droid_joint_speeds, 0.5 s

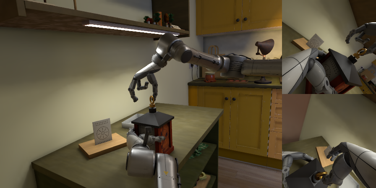R joints 81 40 -56 101 63 -79 48, 705 -11 237, 1 0 -100, 88 47 1, 57, tips 13 14 134, 25 88 136, 6 88 135, -11 43 71. L joints 28 35 -40 109 35 -19 96, 664 21 101, 6 -99 -13, -100 -5 0, 104, tips 9 8 132, 25 -118 130, 7 -115 134, -11 -116 131. Torso joints 668. Base. Camera 205 597 409, 64 -75 -19, -77 -64 -6

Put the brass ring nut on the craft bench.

[-0.10, 0.08, 0.01, 0.25, -0.13, 0.00, 0.14, 0.65, 0.002, 0.013, -0.001, 0.000, -0.014, 0.000, 0.000, -0.013, 0.000, 0.000, 0.000, 0.000, 0.00, 0.00, 0.00, 0.00, 0.00, 0.00, 0.00, 0.10, 0.000, 0.000, 0.000, 0.000, 0.000, 0.000, 0.000, 0.000, 0.000, 0.000, 0.000, 0.000, 0.000, 0.000, 0.000, 0.000]
